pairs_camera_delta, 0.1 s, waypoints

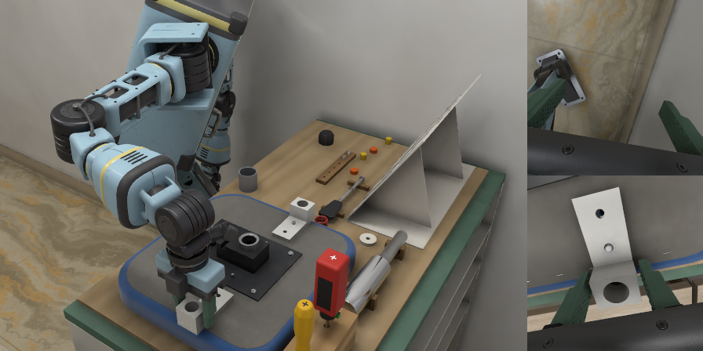R -121 240 956, 0 84 54, 83 30 -47, 55. L -212 175 2154, -3 79 61, 56 -49 67, 110. Base. Camera 1648, 0 -84 -54

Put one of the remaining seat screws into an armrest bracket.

R: position x=+7 y=-55 z=-23 rotation rx=+0.2 ry=-0.1 rz=+0.2 | L: position x=+0 y=+0 z=+0 rotation rx=+0.0 ry=+0.6 rz=-0.4 | base forward=+0 left=+0 turn_left=+0.0
